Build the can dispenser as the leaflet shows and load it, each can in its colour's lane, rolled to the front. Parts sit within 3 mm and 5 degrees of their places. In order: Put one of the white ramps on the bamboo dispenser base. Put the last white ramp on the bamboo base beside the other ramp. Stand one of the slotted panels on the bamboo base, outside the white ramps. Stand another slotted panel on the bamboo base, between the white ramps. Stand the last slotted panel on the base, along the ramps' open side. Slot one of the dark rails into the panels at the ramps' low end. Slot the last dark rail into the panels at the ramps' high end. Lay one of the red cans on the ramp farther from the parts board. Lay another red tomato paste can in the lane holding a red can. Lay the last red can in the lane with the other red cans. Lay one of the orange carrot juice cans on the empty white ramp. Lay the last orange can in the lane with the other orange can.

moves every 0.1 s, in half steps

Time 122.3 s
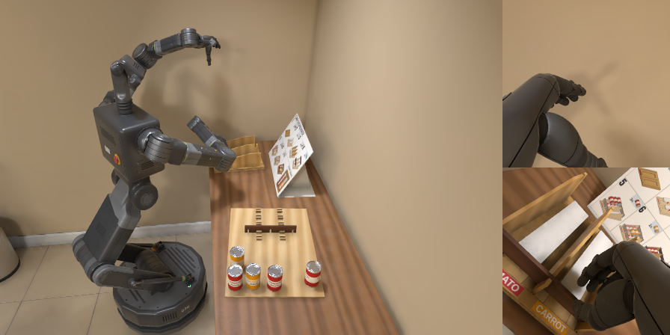C534 R458743647507600495593495535018t515531624i521563625m504563625r487563621l473566609e472706573 L453620681519587546467550420096t515512623i521394624m504394625r487393622l472396602e370620670

R530486392498474499500
R530498380498470499500
R531502379500470500500
R534504382500470500500e545480352
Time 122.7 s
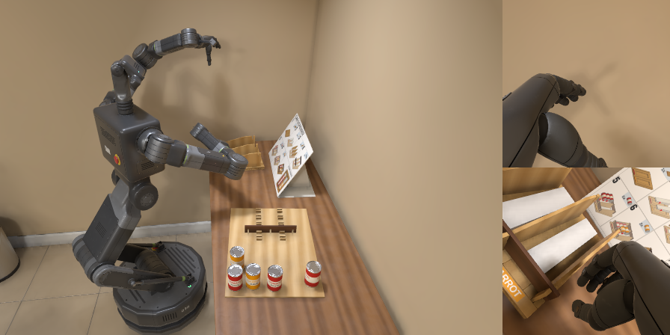C534 R464741625509600497585494552018t515531624i521563625m504563625r487563621l473565609e484703550 L454620680519587546466550420096t515512623i521394624m504394625r487393622l472396602e370620670

R537502385500470500500e534466343
R541504387498470499500e519466334
R545504387498472499500
R550504390501472498500
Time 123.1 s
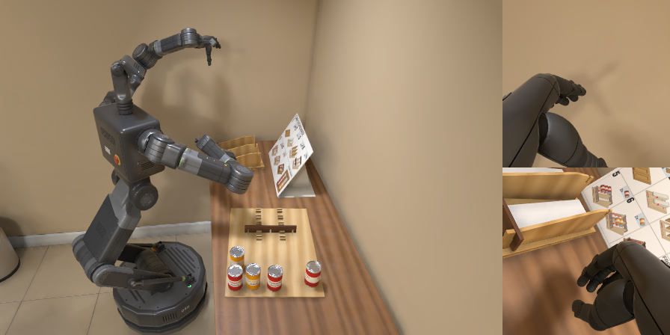C534 R472742603510599498573494568018t515531624i521563625m504563625r487563621l473565609e489697518 L454620680519587546466550420096t515512623i521394624m504394625r487393622l472396602e370620670

R556500391501472498500
R560502394501472498500
R563502396500472500500
R567502398500474500500
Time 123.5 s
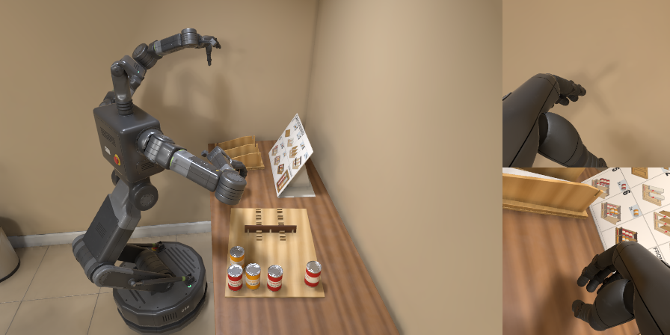C534 R484743582511599501558493581018t515531624i521563625m504563625r487563621l473565609e481682486 L454620680519587546466550420096t515512623i521394624m504394625r487393622l472396602e370620670

R566502402500474500500
R566502402501474498500
R564502406501474498500
R559500414501476498500
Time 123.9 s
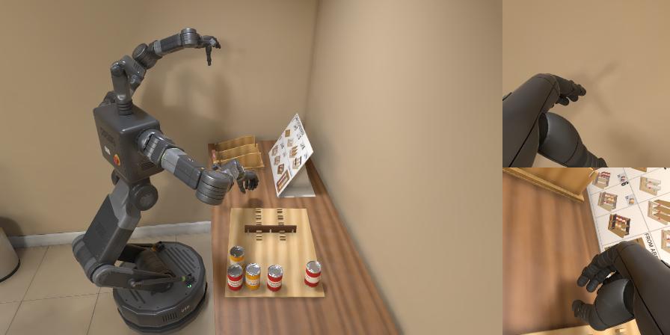C534 R497744563511599503544493590018t515531624i521563625m504563625r487563621l473565609e468667469 L454620680519587546466550420096t515512623i521394624m504394625r487393622l472396602e369620670

R553500424501478498500e462466470
R548500433501480498500
R544500438500482500500
R543502437500482500500
